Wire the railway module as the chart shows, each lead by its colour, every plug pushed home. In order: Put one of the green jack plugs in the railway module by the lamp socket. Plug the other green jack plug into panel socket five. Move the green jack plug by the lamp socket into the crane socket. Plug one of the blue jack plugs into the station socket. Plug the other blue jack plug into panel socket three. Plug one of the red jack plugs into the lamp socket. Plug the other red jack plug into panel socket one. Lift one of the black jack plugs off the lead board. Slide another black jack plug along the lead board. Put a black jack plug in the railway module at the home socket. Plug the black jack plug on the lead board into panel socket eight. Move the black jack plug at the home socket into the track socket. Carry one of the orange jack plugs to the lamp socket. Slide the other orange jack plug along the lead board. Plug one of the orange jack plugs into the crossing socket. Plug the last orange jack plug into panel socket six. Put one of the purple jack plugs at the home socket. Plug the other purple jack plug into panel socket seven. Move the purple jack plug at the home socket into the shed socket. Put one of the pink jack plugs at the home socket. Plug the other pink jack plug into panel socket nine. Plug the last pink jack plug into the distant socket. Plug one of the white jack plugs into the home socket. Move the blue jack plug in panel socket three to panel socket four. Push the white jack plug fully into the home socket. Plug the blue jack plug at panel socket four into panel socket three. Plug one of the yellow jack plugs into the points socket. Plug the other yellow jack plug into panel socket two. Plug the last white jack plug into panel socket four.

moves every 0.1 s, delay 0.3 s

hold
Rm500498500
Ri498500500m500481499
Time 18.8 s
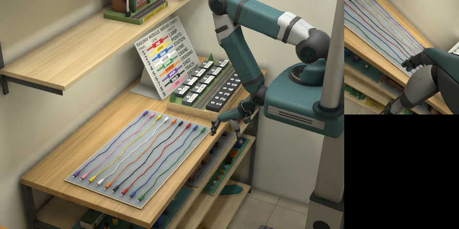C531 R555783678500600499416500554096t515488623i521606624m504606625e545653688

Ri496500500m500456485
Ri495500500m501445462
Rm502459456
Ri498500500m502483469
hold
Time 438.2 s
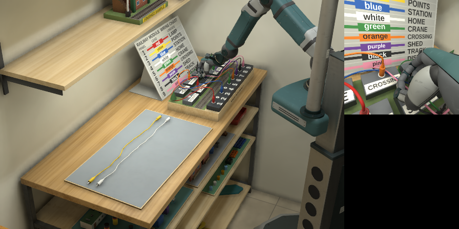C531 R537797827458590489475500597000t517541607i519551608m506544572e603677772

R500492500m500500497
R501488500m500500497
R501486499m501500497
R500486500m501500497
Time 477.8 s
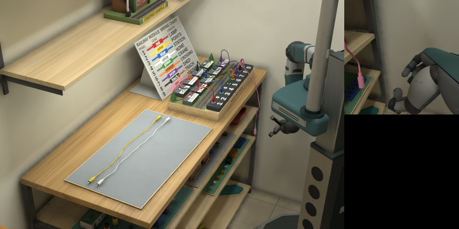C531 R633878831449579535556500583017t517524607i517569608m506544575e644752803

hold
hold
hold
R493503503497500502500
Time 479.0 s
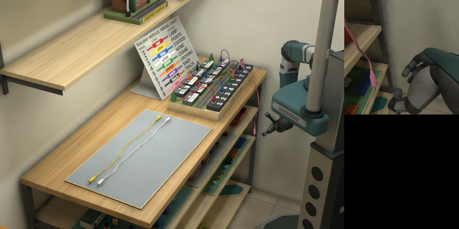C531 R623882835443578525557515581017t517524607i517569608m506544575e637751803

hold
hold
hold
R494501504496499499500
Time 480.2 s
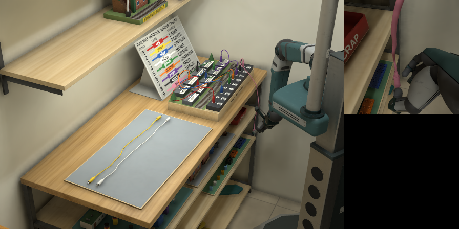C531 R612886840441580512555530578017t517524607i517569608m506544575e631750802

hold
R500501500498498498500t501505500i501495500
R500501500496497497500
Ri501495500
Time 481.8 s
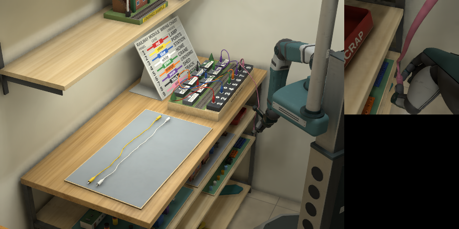C531 R611887841443582506554531578002t517533606i519556608m506544574e631749802

R501499500501500500500m500500497
R510494497503500500500t501507496m500500497
R519489495506501499500
R524487494507502499500m500500497
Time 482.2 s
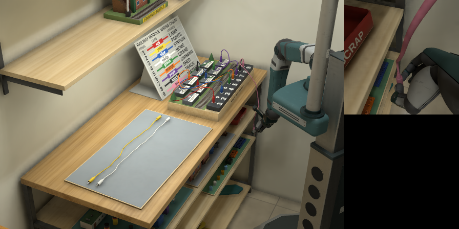C531 R612886841443582507554531579002t517533607i518556609m506544569e631749802

R524486494508502499500
R524484495508502499500m500500497
R524480496507502499500
R525471499507503499500m500501497
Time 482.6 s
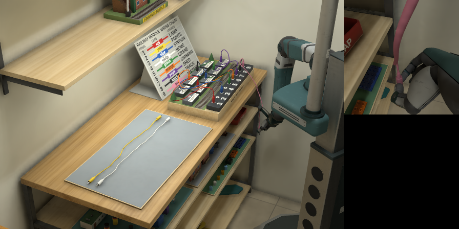C531 R620881839444581516555523580002t518533607i518556609m506544566e636746804

R526461501507504498500
R525456502507504498500
R524454503506503498500
R522454504505503498500
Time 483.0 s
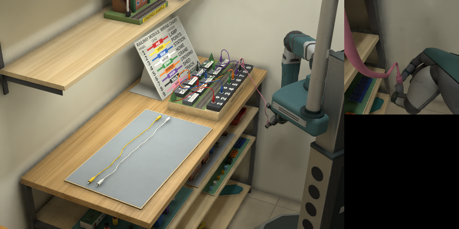C531 R631869838447581526559513579002t518533607i518556609m506545563e643737806

R520453504505503498500
R517451504504503498500
R514449505504502499500
R510447506503502499500
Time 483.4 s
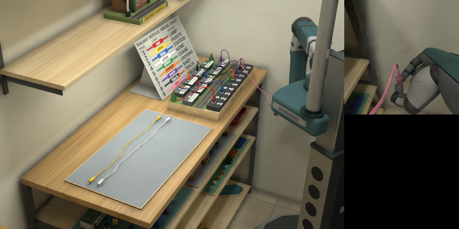C531 R641850840451580535563505577002t518533607i518556609m506545563e650721807

R507445507502501499500
R504444507
R500443507
R498443507
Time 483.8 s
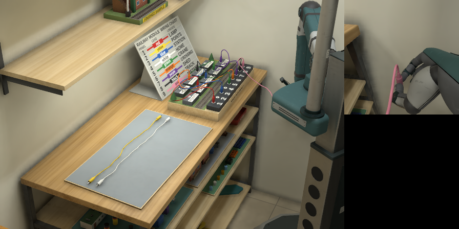C531 R646828842453579540565500576002t518533607i518556609m506545563e654700803

R497443508
R497443508500499500500
R495443508
R491444509500498500500t501508496i502491495
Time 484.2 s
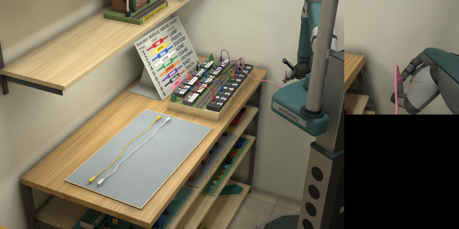C531 R646804845453579540565500576002t518533607i518556609m506545563e653677791

R488445510500497500500
R484448512500496500500
R480452513500496500500
R475456514500495500500
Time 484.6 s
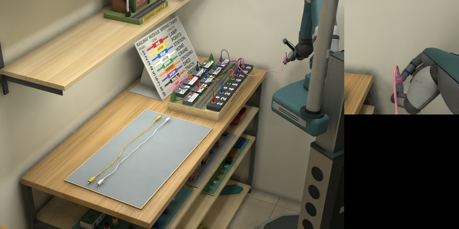C531 R643781849453579539563500577002t518533607i519556609m506545563e652659773

R472458514500494500500
R470459514500494500500
R469459514500494500500
R469460515500494500500
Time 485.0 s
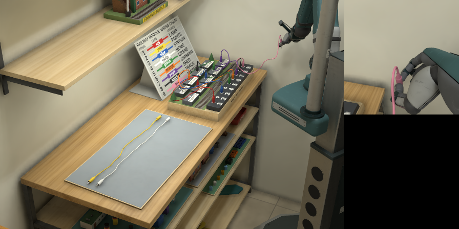C531 R633762854450579535558500582002t518533607i519555609m506545563e649650760

R469460515500494500500
R469460514500495501500
R471462513500495501500
R480475508
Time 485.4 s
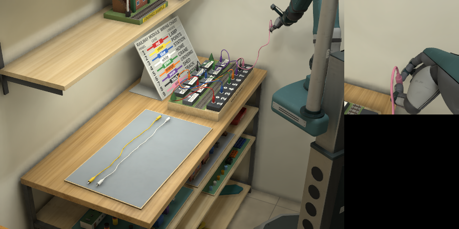C531 R621745860447579531550500586002t518533607i519555609m506545563e647647752

hold
hold
hold
hold
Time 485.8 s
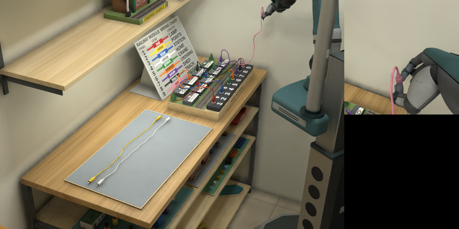C531 R613734864446579528547500589002t518533607i519555609m506545563e646647750

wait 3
R484505506500497500500
R467510511500494500500
R459514513500493500500
R459513512500493500500
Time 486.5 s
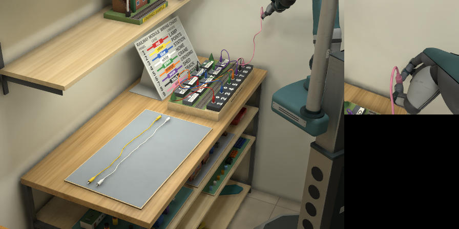C531 R613735864445579528546500589002t518533607i519555609m506545563e645647751

R460513511501493500500
R460515511501494500500
R461518510500494501500
R462520508500495501500
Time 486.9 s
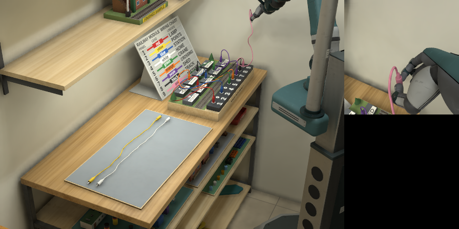C531 R594741870443579522536500593002t518533607i519555609m506545563e639652761

R464524506500495501500
R466527504500495500500
R468530502501495500500
R469531501501495500500
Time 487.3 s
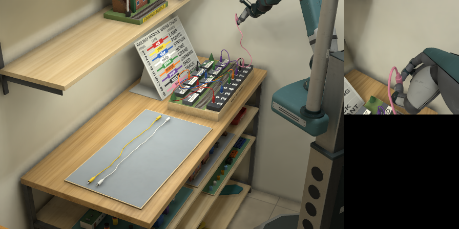C531 R581748873441579518530500596002t518533607i519555609m506545563e632659769

R470532501500496500500
R471533500500496501500
R476533499500497501500
R481531498500497500500
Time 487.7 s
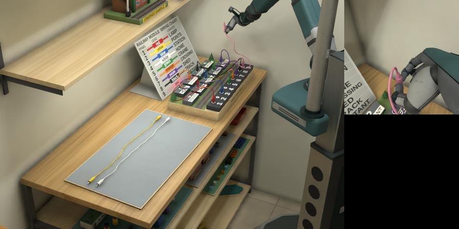C531 R566762874440579513522500598002t518533607i519555609m506545563e624668777

R487529498500498500500
R492527497
R495525497501499501500
R497525496
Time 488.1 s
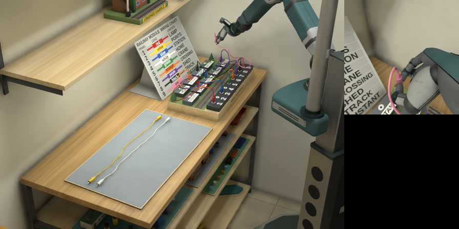C531 R558774874440579511518500598002t518533607i519555609m506545563e618676782

R499526496500499500500
R499524496
R499515498
hold
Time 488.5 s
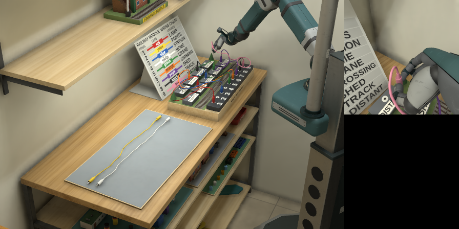C531 R556786872439579510517500599002t518533607i519555609m506545563e615683786

hold
hold
hold
hold
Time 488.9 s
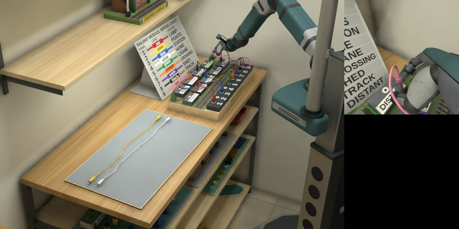C531 R555790872439579510516500599002t518533607i519555609m506545563e614685787

R501499500
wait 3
R494502501501501503500
R488505502503502506500
R485507502503502508500
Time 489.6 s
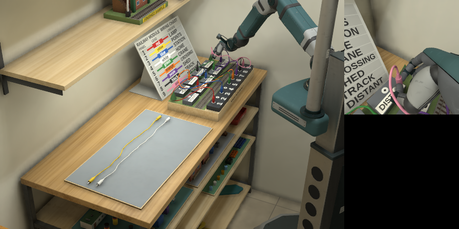C531 R556790872439579510516500599002t518533607i519555609m506545563e615685787

R485507502503502508500
R487507501503502508500
R489507501503501506500
R494507501502501504500
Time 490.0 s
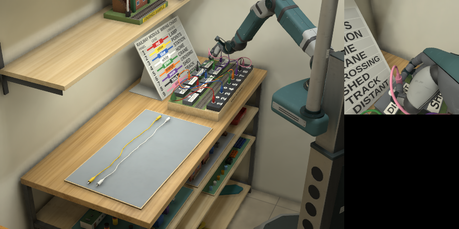C531 R550792873432572515519498598002t518533607i519555609m506545563e612690788

R498506501
R500506500
R500504500
R500504500
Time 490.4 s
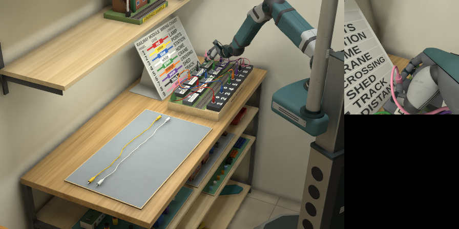C531 R547795873428567517520497598002t518533607i519555609m506545563e610694789

R500504500
hold
hold
hold
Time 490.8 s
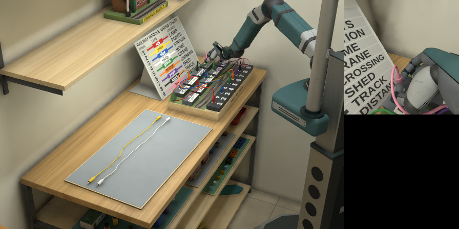C531 R547796873428567517520497598002t518533607i519555608m506545563e610695789

R500502500
R500503500
hold
R500502499
hold
